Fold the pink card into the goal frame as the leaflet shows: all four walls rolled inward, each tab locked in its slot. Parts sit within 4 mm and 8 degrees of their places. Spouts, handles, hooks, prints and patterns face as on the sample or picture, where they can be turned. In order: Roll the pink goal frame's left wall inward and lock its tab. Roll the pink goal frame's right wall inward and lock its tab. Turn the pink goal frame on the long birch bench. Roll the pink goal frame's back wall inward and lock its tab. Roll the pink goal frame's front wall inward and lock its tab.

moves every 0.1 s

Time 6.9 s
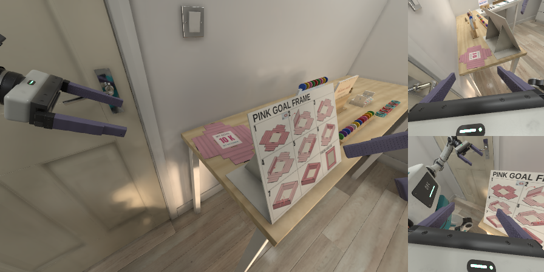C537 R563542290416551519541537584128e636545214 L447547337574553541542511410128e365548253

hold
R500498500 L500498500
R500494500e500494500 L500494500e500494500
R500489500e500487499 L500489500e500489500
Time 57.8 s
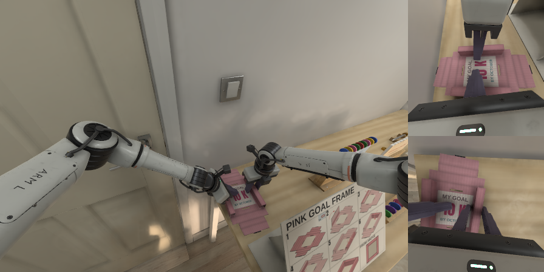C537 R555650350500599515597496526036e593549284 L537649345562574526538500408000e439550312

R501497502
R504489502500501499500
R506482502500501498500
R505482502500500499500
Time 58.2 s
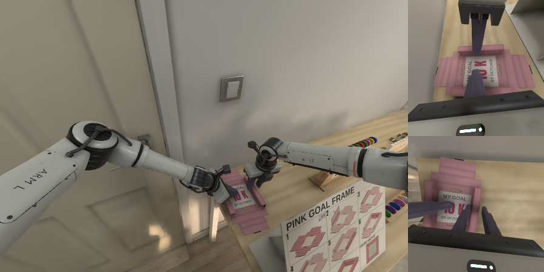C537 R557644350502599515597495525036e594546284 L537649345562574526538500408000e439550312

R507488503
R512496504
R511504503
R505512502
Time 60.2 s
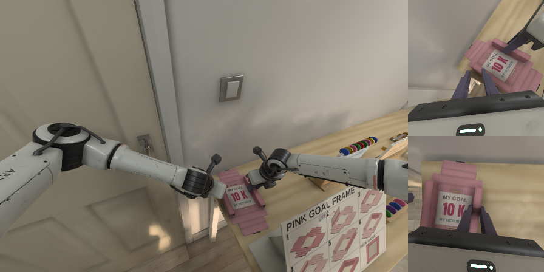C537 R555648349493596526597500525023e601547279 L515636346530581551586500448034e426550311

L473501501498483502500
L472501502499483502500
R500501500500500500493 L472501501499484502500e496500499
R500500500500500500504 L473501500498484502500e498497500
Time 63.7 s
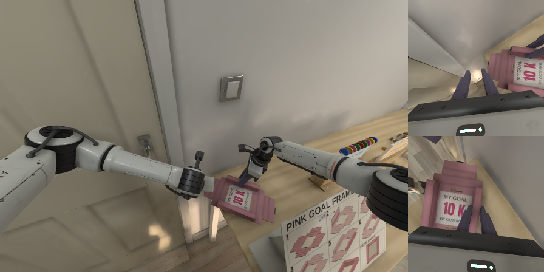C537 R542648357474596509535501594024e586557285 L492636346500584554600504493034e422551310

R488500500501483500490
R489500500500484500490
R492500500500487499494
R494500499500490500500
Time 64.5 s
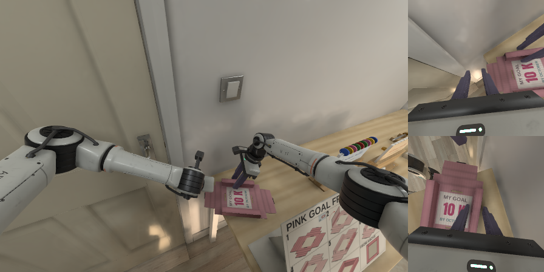C537 R537648356472596502507500600040e576559287 L492636346500584554600504493034e422551310

hold
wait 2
R501489500
R501478500500499500500
R502475496500496501500
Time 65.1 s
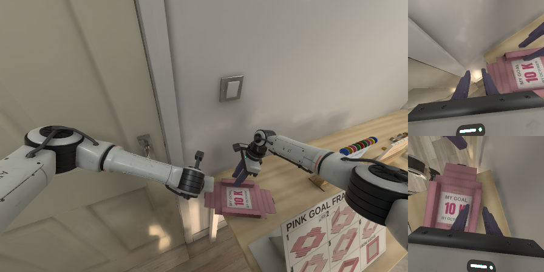C537 R537644357472596502507500600040e579556287 L492636346500584554600504493034e422551310

R504479489500493503460
R510490478499489505500
R514500469499486507500
R513511471499485507500
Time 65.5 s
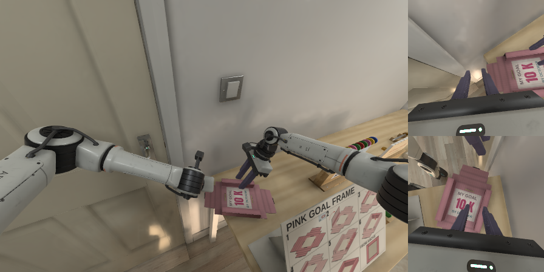C537 R541638348466594497491500600030e592554283 L492636346501584554600504493034e422551310

R510518478499486506500 L500502500
R504520487498489505500 L499513500501501500500
R502518495499492503500 L499523500
R500515499 L499523500501501500500
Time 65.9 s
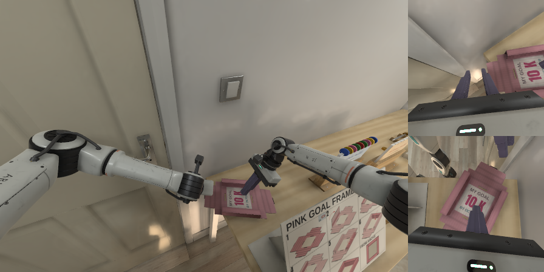C537 R543646341460591489473500596000e592560281 L492641346501584555600504492034e423554309

R500512500500499500500 L500520500501501500500
R500512500 L500517500
R500512500 L501514500
R500511500 L502510500
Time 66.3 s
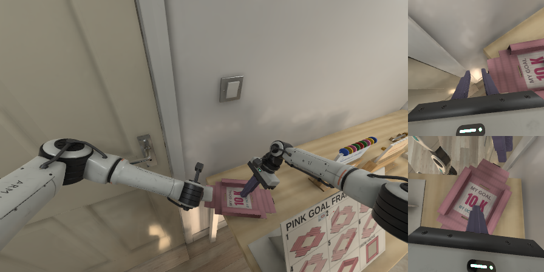C537 R543650342460591489472500596000e590563282 L492649347501583556600504491034e424559309

L504506500e506501501
L508502500500500500500
L511499500
L507500500
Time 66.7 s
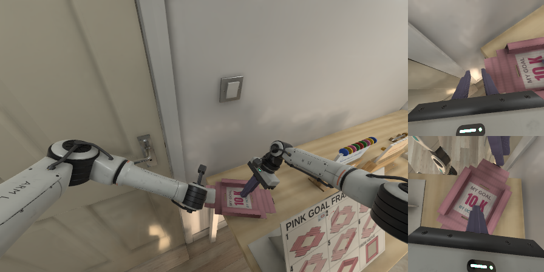C537 R543650342460591489472500596000e590563282 L495650346501583556600505492033e427560309

L506500501
hold
hold
L505496501
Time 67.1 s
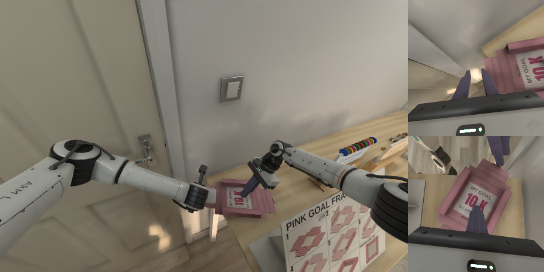C537 R544650342460591488472500596000e590563282 L495650346500583556600506492033e428560309

L505492501
L506489501
L507487501500502499500
L509486501500501500500
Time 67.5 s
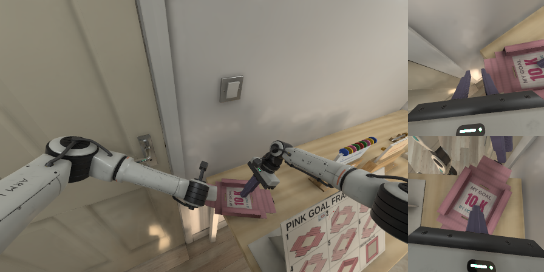C537 R544650342460591488472500596000e590563282 L496645346500583556599506491033e427558310

L511486501500501501500
L514486500500501502500
L517487500501501503500
R500510500500500500500 L520491499501501502500
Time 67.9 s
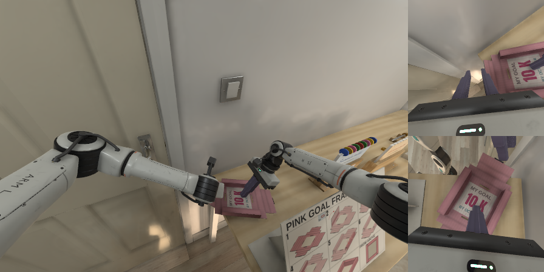C537 R544650342460591489472500596000e590563282 L500639346496582557599512491033e433555311

L522495499500501501500e522498502
L524499499e523500501
L523501499e519501500
L510493500499500497500
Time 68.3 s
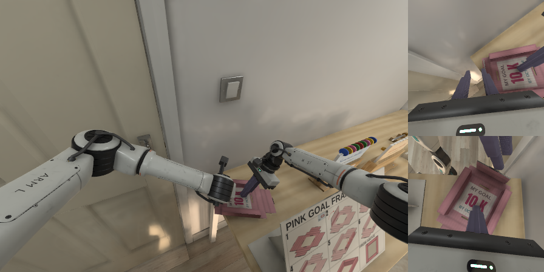C537 R543650342460591488472500596000e590563282 L508637345495582557599512491034e441555312

L496486501499500494500
L492496502499501492500
L493515502499500493500
L500528501499500494500
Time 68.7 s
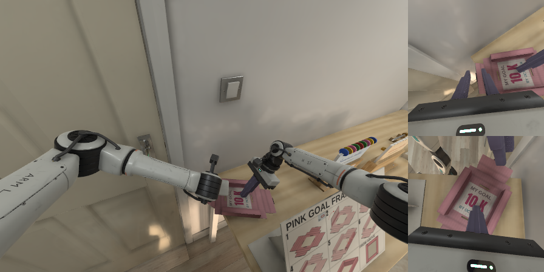C537 R544650342460591488472500596000e590563282 L505637345503583556600502491034e433555311

L507530501500500494500
L511514500500500497500
L514496499500500501500
L518492500500500505500
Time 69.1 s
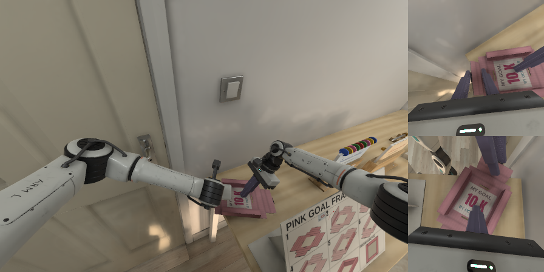C537 R544650342460591488472500596000e590563282 L511643345506583556600499491034e436560310

L519498499500500508500e533497501
L512502499501500510500e531497500
L503505500501501510500
L499505501500501506500
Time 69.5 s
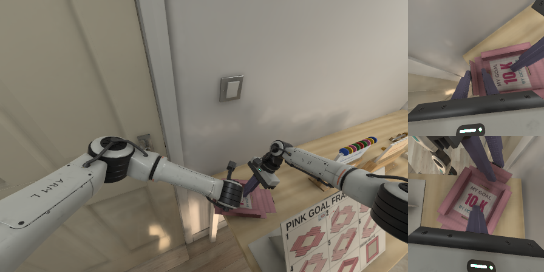C537 R543649342460591488472500596000e590563282 L514643344494582557599514490035e448559310

hold
hold
L501501501499500500466
hold
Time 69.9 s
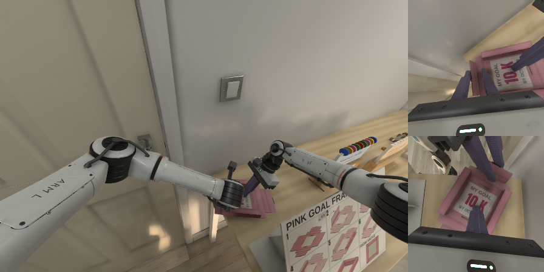C537 R543649342460591488472500596000e590563282 L514643345494582557599514490034e449559310

hold
hold
hold
hold
hold
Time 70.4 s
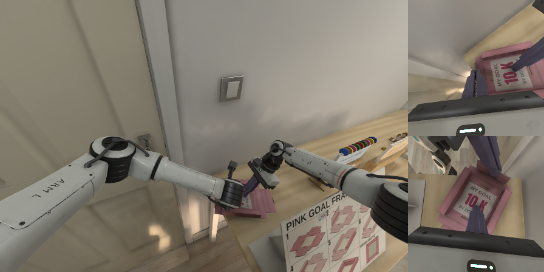C537 R544649342460591488472500596000e590563282 L514643345494582557599514491003e449559310

hold
hold
hold
L507496500501500504500
L513490500501500509500
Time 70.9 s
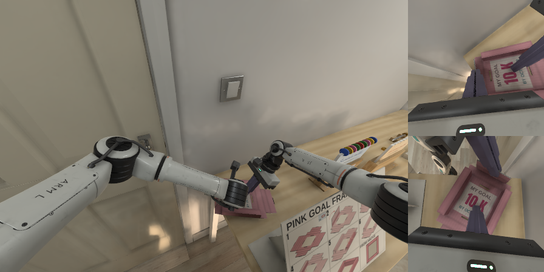C537 R544649342460591488472500596000e590563282 L515642344489581557598520491002e452558310

L516486499501500511500
L513486499501501510500
L503497500501501509500
R500511500 L492510501501501508500
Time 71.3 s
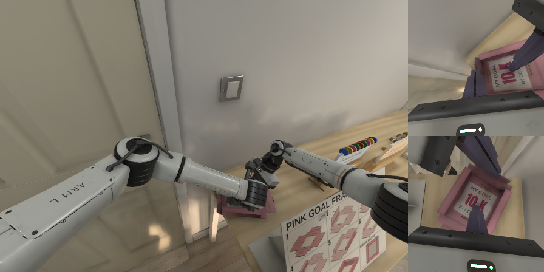C537 R543649342460591488472500596000e590563282 L517639344476578558593535492002e464557307

L484516502501501508500
L480519502501501508500
L481522502501500506500
L484521502500500502500
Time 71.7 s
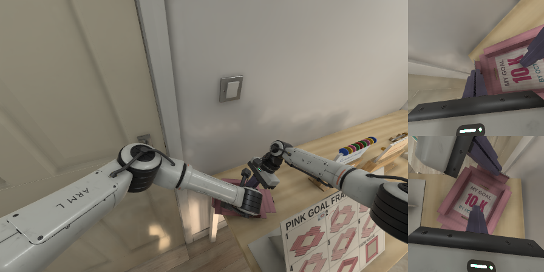C537 R543649342460591489472500596000e590563282 L510645345470575559590543492002e464561306

L494510501499500495500
L502493500498500491533
L504490500498500494500
L501497500499500498500
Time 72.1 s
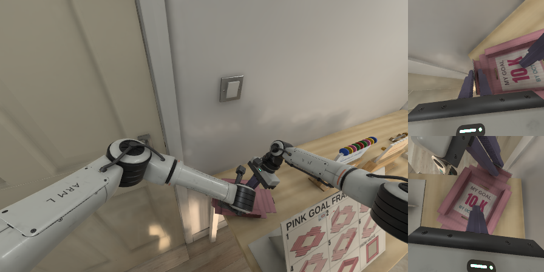C537 R544649342460591488472500596000e590563282 L511644345477578559594534491015e458559308

hold
hold
L500501502
hold
hold
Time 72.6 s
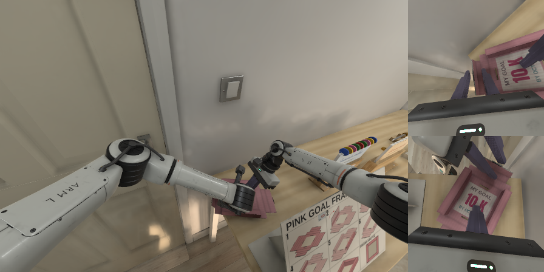C537 R543649342460591488472500596000e590563282 L510643345477578558594534491035e458559308

hold
hold
hold
L500502502
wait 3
L501488501499500493500
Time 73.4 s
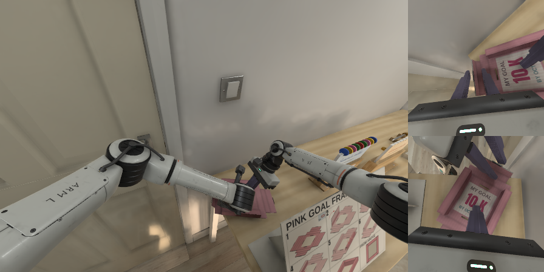C537 R543649342460591488472500596000e590563282 L510644345477578558594534491035e458559308

L499476501498500485500
L487478503498500482500
L477488503498500484500
L476501503499500489500e457494500
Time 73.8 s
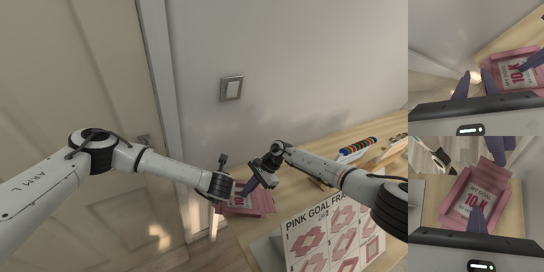C537 R544649342460591488472500596000e590563282 L505635345497582556599510491035e437553312

L483513503499500494500e474503497
L504517501499500494500e493511497
L524517499499499491500e508513498
L528518499499500489500e506515497
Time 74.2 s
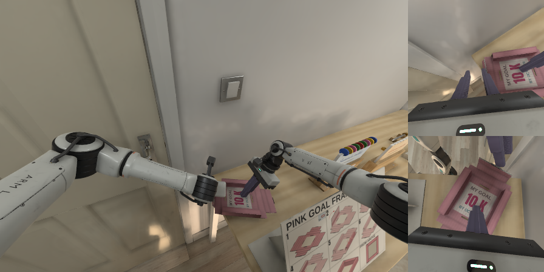C537 R544649342460591488472500596000e590563282 L506640345506583556600498491035e432557311

L522520498498500488500
L518520499498500487500
L518518499498500488500
L516513499499500492500
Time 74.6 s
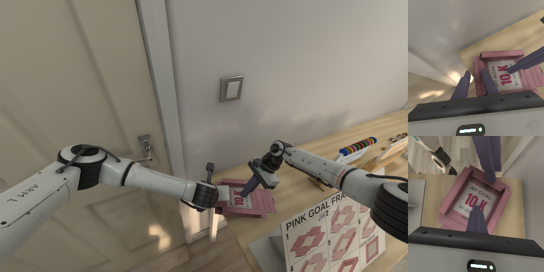C537 R544649342460591488472500596000e590563282 L515647345523581555597479491036e431564309

L513506500499500497500
L511495500499501502500
L513486499500501506497
L521486499501501509500
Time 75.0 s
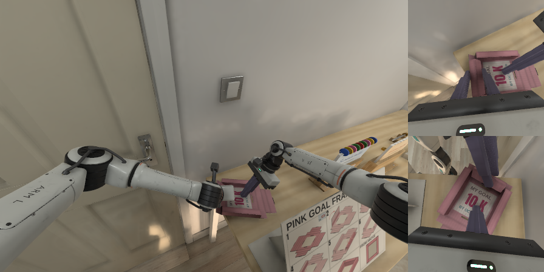C537 R544649342460591488472500596000e590563282 L519646344522581554597479492037e436564309

L525492498501501509500e539491503
L513503499
L496513500500501499500
L490516501500500502500
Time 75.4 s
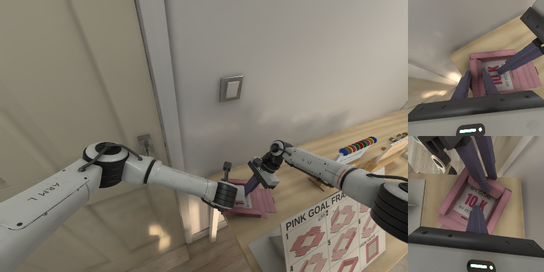C537 R544649342460591489472500596000e590563282 L523646344514582555599489491034e443563309

L493513501500500507500
L498507501
hold
L499504501499500501500
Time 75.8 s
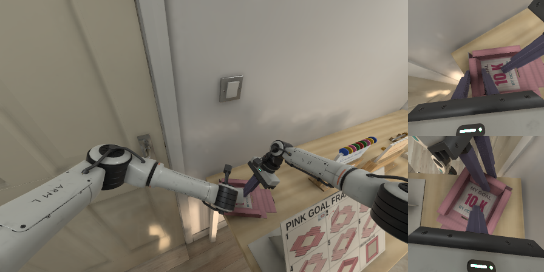C537 R544649342460591489473500596000e590563282 L521648344510582556599494491035e446563309

L499504501499500501490
L499504501500500501490
L499504501500500501490
hold
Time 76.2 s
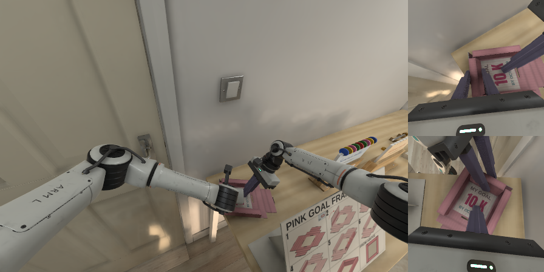C537 R544649342460591489473500596000e590563282 L521648344509582556599495491035e446563309

hold
L500505501499500501490
hold
hold
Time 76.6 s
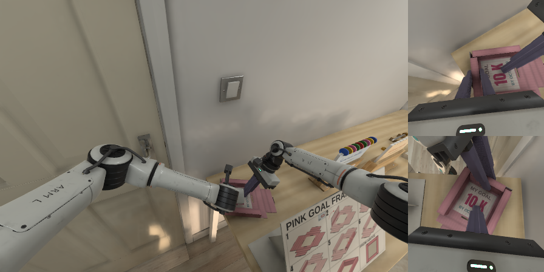C537 R544649342460591489473500596000e590563282 L522648344509582556599495491024e446563309

L500505501500500504500
L504505501500500510500
L506505500500500513490
L506505500500500510500
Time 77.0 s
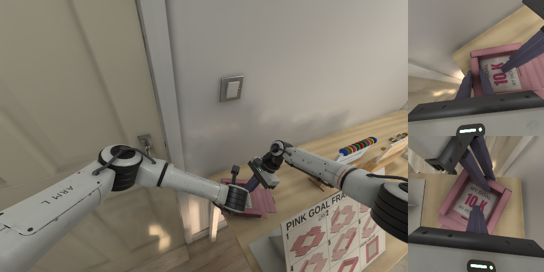C537 R544649342460591489473500596000e590563282 L522648344499582557599507491023e454563308

L506505500500500506500
hold
hold
L506504500499501500514
hold
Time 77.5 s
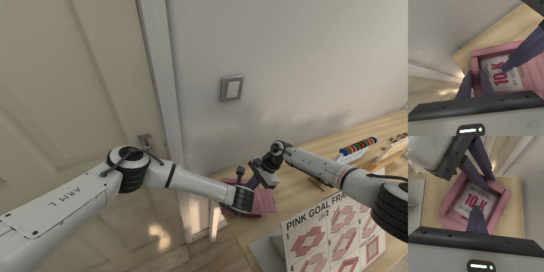C537 R544649342460591489473500596000e590563282 L523648344495582557599512492022e457563307

hold
hold
L503503500
L499496501499500496500
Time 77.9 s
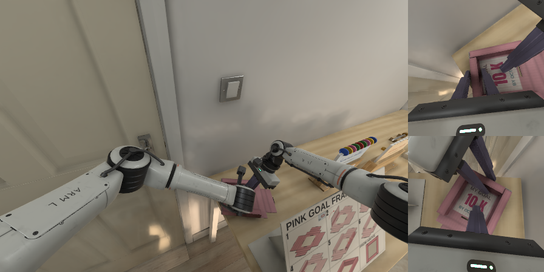C537 R544649342460591489473500596000e590563282 L523648344495582557599512491035e458563307

L495487501499500493500
L493481503500500495500
L494483502
L491492502
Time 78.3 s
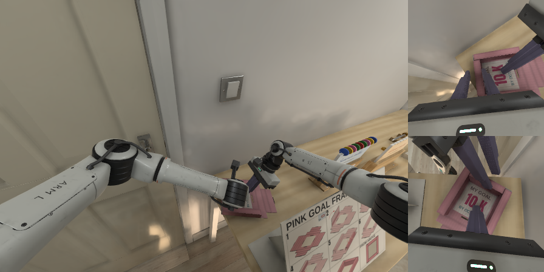C537 R544649342460591489473500596000e590563282 L521641344501582557599505491036e450559310

L488500503
L492509502
L498513501
L500510501
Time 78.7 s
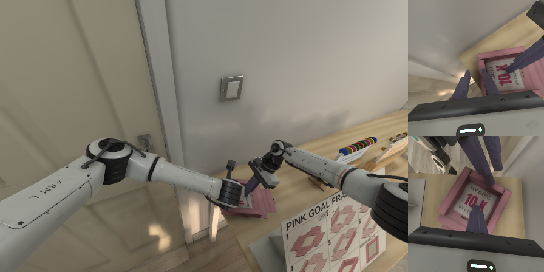C537 R544649342460591489473500596000e590563282 L518642345501582557600505491036e447560310

hold
hold
R499500499499504499534 L500501501499502501464e500496501
R499491500499508498500 L501494501499503500500e497490503
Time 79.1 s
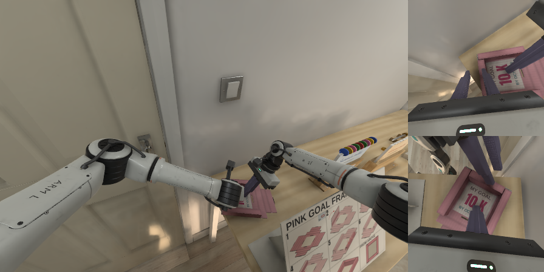C537 R544649342460591489475500597000e591562281 L517642344502582557599505490036e447559310

R499484501499513498500e516483498 L503491500500507500500
R501482501498517497500e516482496 L505491498501511499500
R505485502498519497500 L508495498501512498500
R509488503498519497500 L508498498500512499500
